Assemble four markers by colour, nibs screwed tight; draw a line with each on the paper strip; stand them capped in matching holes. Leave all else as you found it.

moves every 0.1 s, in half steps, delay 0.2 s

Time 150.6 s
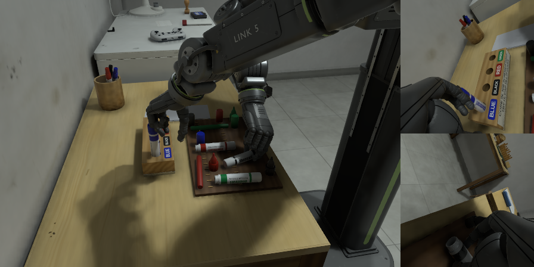C532 R529607395469594484546500411010t513523604i513555605m506537562r491534555l482533550e524551494 L484583381500600499582500442031t513482604i520439606m506439605r492466556l482468550e554502328

Rt500505499i501494498m500500499r500500499l501500499
R502496501t501508497i502492497m500500497r500500498l501500498
R502488501i501492498
R499478502499504497500t501509498i501492498m500500497r500500498l501500498
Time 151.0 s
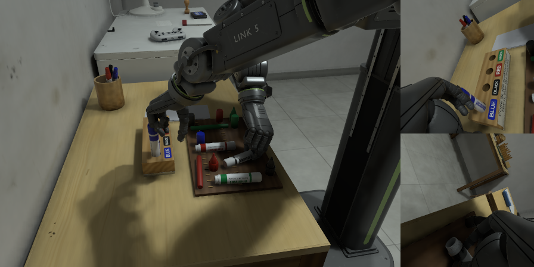C532 R529607395469594484546500411009t513523605i513553605m506537562r491534555l482533550e524551494 L484583381500600499582500442031t513482604i520439606m506439605r492466556l482468550e554502328

R494464504496518487500m500500497r500500498l501500498
R484454505490532475500r500500498
R465450507482552460500i501491498m500500497r500500498l500500498
R443450511477568448500
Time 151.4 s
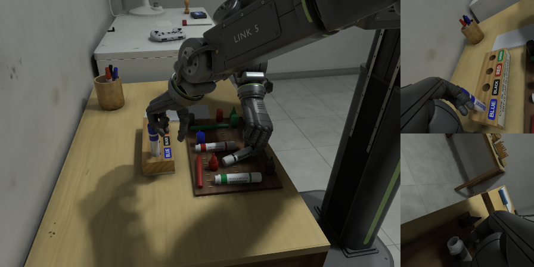C532 R528603395473595485541497409008t513524604i513553605m506537558r491534552l483533547e524550495 L484583381500600500582500442031t513482604i520439606m506439605r492466556l482468550e554502328

R416450515473578439500m500500497r500500498l500500498
R393448520468582434500
R374450523466580431500m500500498r500501498l500501498
R361450526462578429500
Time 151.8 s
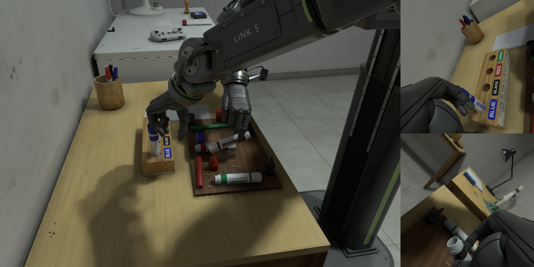C532 R518594396496598478500478402008t513524604i513553606m506537555r492534550l482533545e527553502 L484583381500600500582500442031t513482604i520439606m506439605r492466556l482468550e554502328

R354454526459574427500
R354458526456572428500m500501499r500501499l500501499e501500503
R363468526452570426500
R376478527451566425500
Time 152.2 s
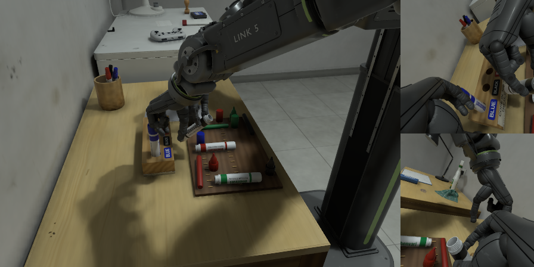C532 R496586399521586454447471421008t513524604i513553606m506537553r492535548l482534543e529554506 L484583381500600499582500442031t513482604i520439606m506439605r492466556l482468550e554502328

R399490522448562426500
R423500519450556432500
R451508513458544445500
R474510507468532461500
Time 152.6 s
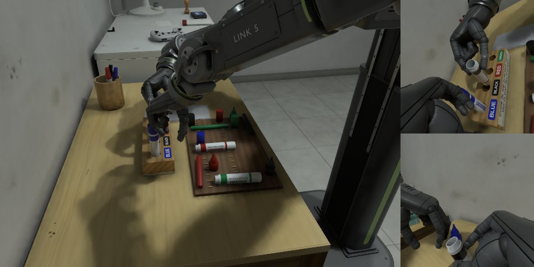C532 R476581402530557423412485455008t513524604i513553606m506538553r492536548l482535542e530556505 L484583381500600499582500442031t513482604i520439606m506439605r492466556l482468550e554502328

R489508503481518479500
R499504502491510491500
hold
hold
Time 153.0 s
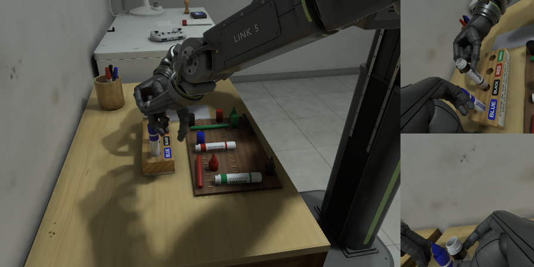C532 R471582403526536411404499472008t513524604i513553606m506538553r492536548l482535542e535560502 L484583381500600499582500442031t513482604i520439606m506439605r492466556l482468550e554502328

hold
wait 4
R504496500
hold
hold
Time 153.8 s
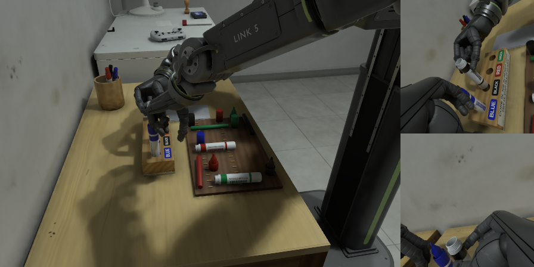C532 R470582403524535410404500474008t513524604i513553606m506538553r492536548l482535542e535561502 L484583381500600499582500442031t513482604i520439606m506439605r492466556l482468550e554502328

R502498501
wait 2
R502500501
R502502501
R500504500499500497500
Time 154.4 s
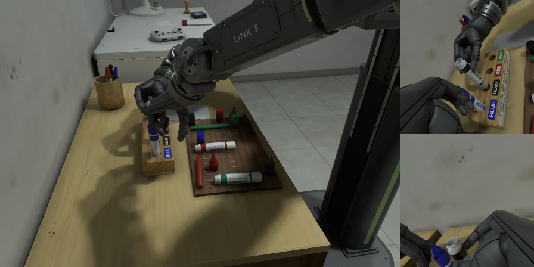C532 R471582403525535410404500474008t513524604i513553606m506538553r492536548l482535542e535561502 L484583381500600499582500442031t513482604i520439606m506439605r492466556l482468550e554502328

R500506500
R500508500
R502510501
R502512501
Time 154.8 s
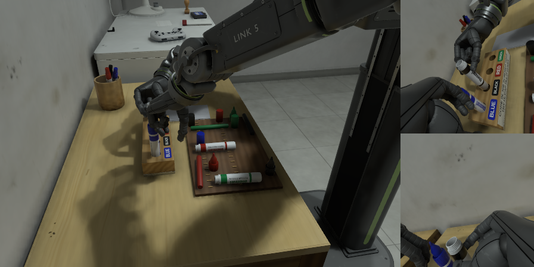C532 R470583403525535410404500474008t513524604i513553606m506538553r492536548l482535542e535561501 L484583381500600499582500442031t513482604i520439606m506439605r492466556l482468550e554502328

R502512501
R501512503
R501512503
R501512503
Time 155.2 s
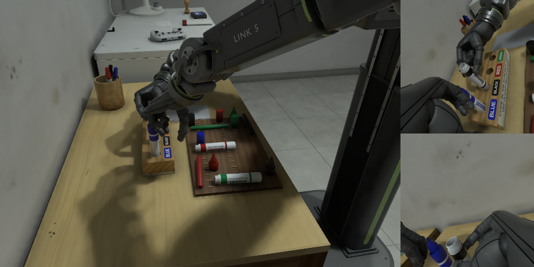C532 R470586403525534410404501474008t513524604i513553606m506538553r492536548l482535542e536562499 L484583381500600499582500442031t513482604i520439606m506439605r492466556l482468550e554502328

R504512502
R504514502
R504512502
R502512501
